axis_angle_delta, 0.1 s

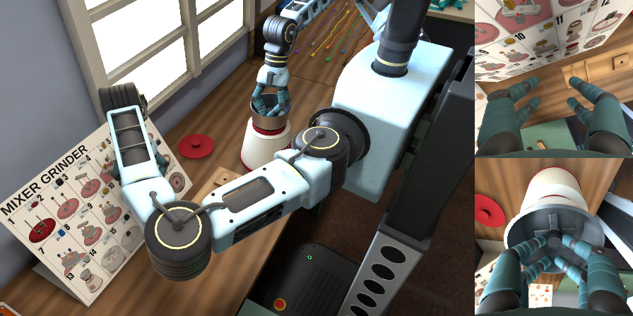R 334 -31 198, -8 28 -96, -96 -27 0, 19, tips 18 -17 131, 19 18 131, -19 9 129, -19 -10 129. L 426 358 200, -1 0 -100, -23 -97 0, 43, tips 19 30 131, 19 -30 131, -19 -29 131, -19 30 131. Base. Camera -68 674 815, 42 -57 -70, -81 -58 0

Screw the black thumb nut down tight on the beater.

right position: 0.8 0.0 0.1; rotation: 0.01 0.01 -1.00 33.0; gripper: 0.4; thumb: 0.0 0.5 -0.2; index: 0.0 -0.6 -0.2; middle: 0.0 0.2 0.0; ring: 0.0 -0.2 0.0
left position: 0.0 0.0 0.0; rotation: 0.91 -0.41 -0.10 0.1; gripper: 4.3; thumb: 0.0 0.0 0.0; index: 0.0 0.0 0.0; middle: 0.0 0.1 0.0; ring: 0.0 0.0 0.0
base: 0.0 0.0 0.0
